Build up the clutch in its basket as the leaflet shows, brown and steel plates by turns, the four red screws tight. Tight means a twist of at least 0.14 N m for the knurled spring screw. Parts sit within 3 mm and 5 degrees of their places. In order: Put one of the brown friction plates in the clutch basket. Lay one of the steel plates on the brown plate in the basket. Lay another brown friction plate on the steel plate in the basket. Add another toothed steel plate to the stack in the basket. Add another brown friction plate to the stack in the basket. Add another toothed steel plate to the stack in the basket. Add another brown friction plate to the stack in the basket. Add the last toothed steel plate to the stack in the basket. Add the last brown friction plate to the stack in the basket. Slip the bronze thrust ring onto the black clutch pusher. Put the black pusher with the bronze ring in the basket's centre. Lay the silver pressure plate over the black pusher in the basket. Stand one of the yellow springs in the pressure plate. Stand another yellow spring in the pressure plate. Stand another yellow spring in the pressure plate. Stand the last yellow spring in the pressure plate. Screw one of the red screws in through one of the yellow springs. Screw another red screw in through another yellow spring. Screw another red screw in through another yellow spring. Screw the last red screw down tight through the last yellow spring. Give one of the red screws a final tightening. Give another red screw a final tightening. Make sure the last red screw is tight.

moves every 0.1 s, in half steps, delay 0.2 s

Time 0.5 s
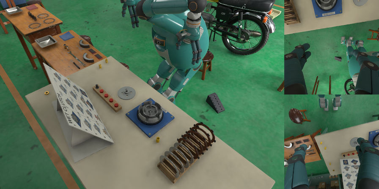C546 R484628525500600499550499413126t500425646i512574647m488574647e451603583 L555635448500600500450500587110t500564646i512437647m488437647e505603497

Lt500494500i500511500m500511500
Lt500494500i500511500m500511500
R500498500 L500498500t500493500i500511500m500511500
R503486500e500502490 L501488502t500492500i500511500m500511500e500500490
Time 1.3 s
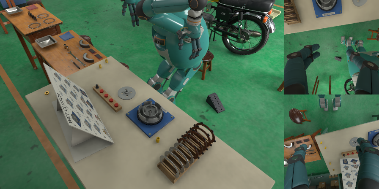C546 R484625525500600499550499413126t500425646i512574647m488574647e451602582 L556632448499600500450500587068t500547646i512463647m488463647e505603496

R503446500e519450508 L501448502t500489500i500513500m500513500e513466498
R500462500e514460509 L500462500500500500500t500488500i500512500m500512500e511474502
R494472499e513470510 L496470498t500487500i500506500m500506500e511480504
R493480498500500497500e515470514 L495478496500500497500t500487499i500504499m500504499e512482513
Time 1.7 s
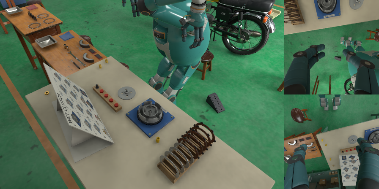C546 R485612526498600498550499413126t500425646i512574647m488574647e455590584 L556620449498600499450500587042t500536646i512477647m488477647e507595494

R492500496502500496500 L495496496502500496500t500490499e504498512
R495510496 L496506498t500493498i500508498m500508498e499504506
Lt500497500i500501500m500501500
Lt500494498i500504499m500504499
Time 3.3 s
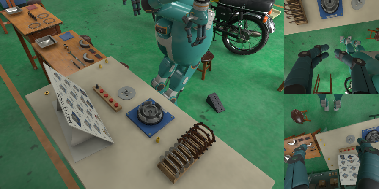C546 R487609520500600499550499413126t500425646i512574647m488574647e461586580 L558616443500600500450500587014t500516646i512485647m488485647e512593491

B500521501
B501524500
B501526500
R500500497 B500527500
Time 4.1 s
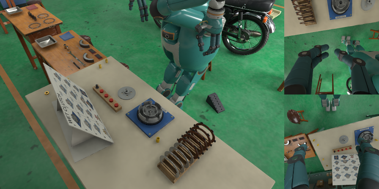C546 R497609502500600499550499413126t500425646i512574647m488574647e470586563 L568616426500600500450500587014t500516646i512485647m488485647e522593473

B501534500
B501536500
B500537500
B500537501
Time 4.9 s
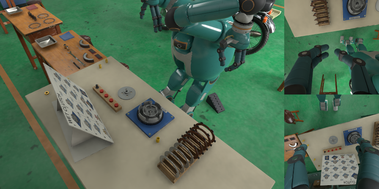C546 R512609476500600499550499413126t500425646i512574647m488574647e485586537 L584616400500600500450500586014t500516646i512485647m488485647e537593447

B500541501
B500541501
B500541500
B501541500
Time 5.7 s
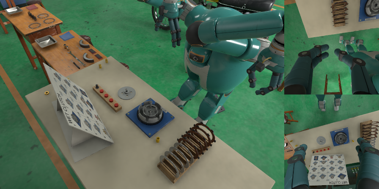C546 R529609445500600499550499413126t500425646i512574647m488574647e503586506 L601616369500600500450500586014t500516646i512485647m488485647e555593417

B500540500
B501539500
B501538500
B500537500
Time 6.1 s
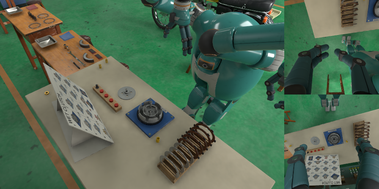C546 R538609430500600499550499414126t500425646i512574647m488574647e512586491 L610616354500600500449500586014t500516646i512485647m488485647e564593402

B500537500
B500536501
B500534501
B500532500
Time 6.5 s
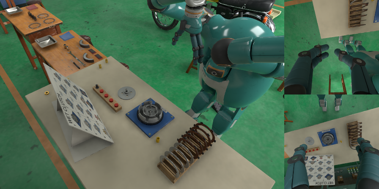C546 R546609416500600499550499414126t500425646i512574647m488574647e520586477 L618616340500600500449500586014t500516646i512485647m488485647e572593388

B501531500
B501530500
B500529501
B500527501
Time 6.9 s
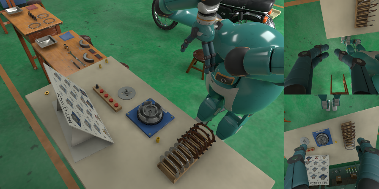C546 R553609404500600499550499414126t500425646i512574647m488574647e527586464 L626616328500600500449500586014t500516646i512485647m488485647e579593375

B500525500
B500523500
B500521500
B500519500
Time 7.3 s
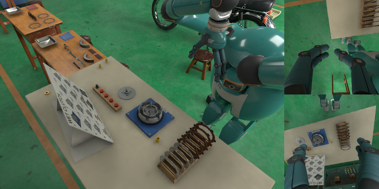C546 R560609393500600499551499414126t500425646i512574647m488574647e533586454 L632616318500600500449500586014t500516646i512485647m488485647e585593365

B500518500
B501516500
B501514500
B500511500
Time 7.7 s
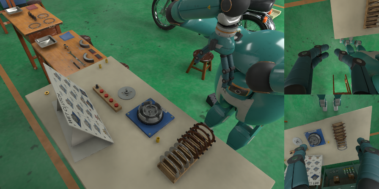C546 R564609386500600499551499414126t500425646i512574647m488574647e537586447 L636616310500600500449500586014t500516646i512485647m488485647e590593358

B500509500
B500507500
B500505500
hold
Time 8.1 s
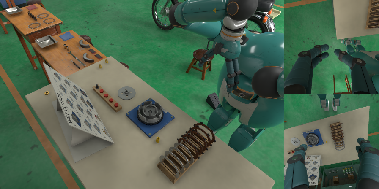C546 R566609382500600499551499414126t500425646i512574647m488574647e539586442 L639616306500600500449500586014t500516646i512485647m488485647e592593353

hold
hold
hold
hold
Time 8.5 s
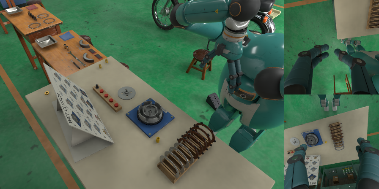C546 R567609381500600499551499414126t500425646i512574647m488574647e540586441 L639616305500600500449500586014t500516646i512485647m488485647e593593352

hold
hold
L499496496496498501500
L502490486488496504500
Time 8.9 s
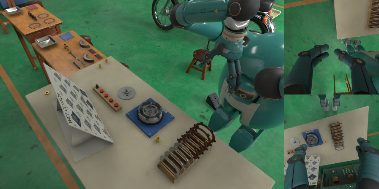C546 R567609381500600499551499414126t500425646i512574647m488574647e540586441 L639616305500600500449500586014t500516646i512485647m488485647e593593352

L504480475479492506500e503500488
L505470464472490509500e504502482
L505458454464488509500e506502478
L509442448456486511500e509498478
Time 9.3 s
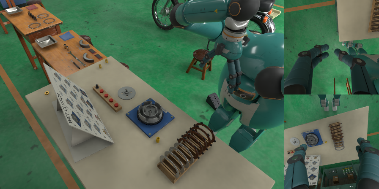C546 R567609381500600499551499414126t500425646i512574647m488574647e540586441 L640613302497600492446506584014t500516646i512485647m488485647e593592351

L509428446447484512500e510502473
L512410446440484513500e510502473
L513390450434484512500e510504470
L512372459428486511500e513504468
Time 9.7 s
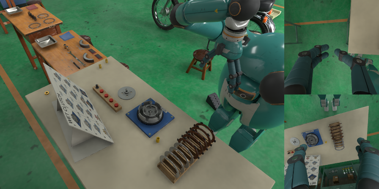C546 R567609381500600499551499414126t500425646i512574647m488574647e540586441 L641601290492592460437526573014t500516646i512485647m488485647e595592346

L505358474426490508500e514506465
L496348491425496507500e515506464
L480350503428500504500e514510465
L463356510431506502500e515510466
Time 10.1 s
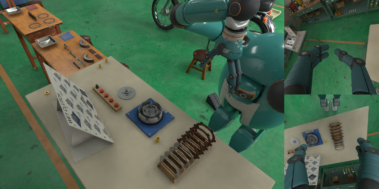C546 R567609381500600499551499414126t500425646i512574647m488574647e540585441 L644574281493560420428552546014t500516646i512485647m488485647e598593339

L446372518439514498500e513512468
L435384527445520496500e514510469
L425398534450522493500e516510471
L418414541456522491500e514514472
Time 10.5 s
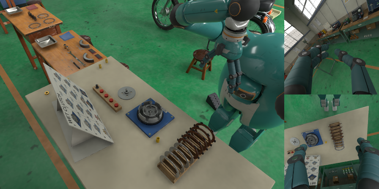C546 R567609381500600499551499414126t500425646i512574647m488574647e540586441 L637542282489515402428567519014t500516646i512485647m488485647e601595332

L414432545462524489500e512512476
L414450545466526488500e512512476
L418464541473524488500e513510478
L426476538479522488500e511508482
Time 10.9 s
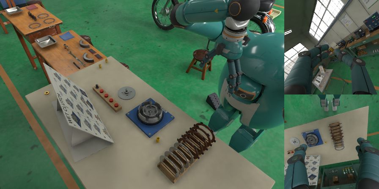C546 R567609381500600499551499414126t500425646i512574647m488574647e540586441 L619522290473485405435576506014t500516646i512485647m488485647e604596326

L438484534484520489500e509508486
L446496525487516490500e508510487
L464496519491510492500e507504490
L476502511495508494500e502506493
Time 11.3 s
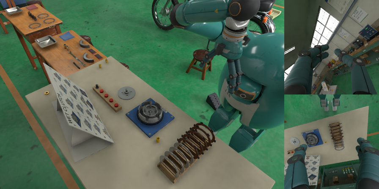C546 R567609381500600499551499414126t500425646i512574647m488574647e540586441 L603516299457474414443582503014t500516646i512485647m488485647e606598322

L491498504
L498498501
hold
hold
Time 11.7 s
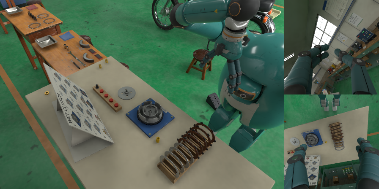C546 R567609381500600499551499414126t500425646i512574647m488574647e540586441 L597516302451472417446584503014t500516646i512485647m488485647e607599321

hold
L498500501
L492500506496502498500
L478498514494506495500e507502492
L462500523491508492500e510502487
L450504530489512488500e512504486
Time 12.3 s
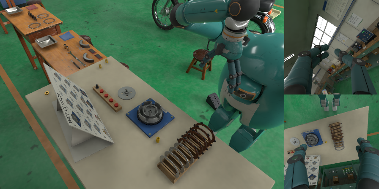C546 R567609381500600499551499414126t500425646i512574647m488574647e540586441 L596515302450471418447585502014t500516646i512485647m488485647e607599321

L433514538487516482500e512508483
L424520545486520478500e517504480
L409540546488522474500e518510477
L400558547489524468500e522510476
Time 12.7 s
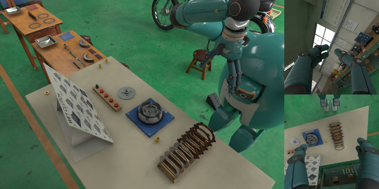C546 R567609381500600499551499414126t500425646i512574647m488574647e540585441 L586516309441470425454589500014t500516646i512485647m488485647e609600318

L393578548492526463500e525510474
L394602545498528457500e527510472
L395632537504528452500e528514471
L406652528510526447500e531512472
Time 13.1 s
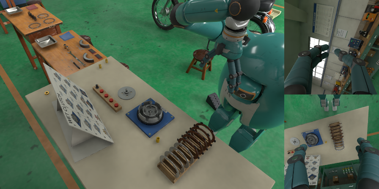C546 R567608381500600499551499414126t500425646i512574647m488574647e540585441 L564528319424479438475597498014t500516646i512485647m488485647e614601313

L422672519517522442500e534512472
L441688512523516440500e534514472
L465694504528510441500e537512472
L488700497534506439500e535516474
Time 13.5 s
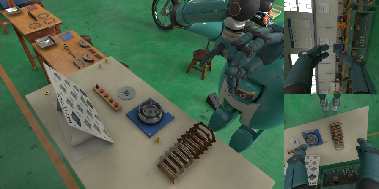C546 R567609381500600499551499414126t500425646i512574647m488574647e540586441 L544560326413514453513599506014t500516646i512485647m488485647e620604307

L511696492537498440500e533514478
L532692489539490438500e528514481
L550676490537484440500e525514484
L561656494535482444500e520516487
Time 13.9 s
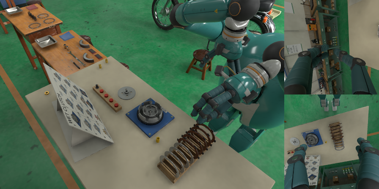C546 R567609381500600499551499414126t500425646i512574647m488574647e540586441 L540603326427559465553580527014t500516646i512485647m488485647e627608302

L565630496532480449500e519514488
L566608498526480455500e516512491
L560586500522482463500e514512492
L548562501517484470500e511508494
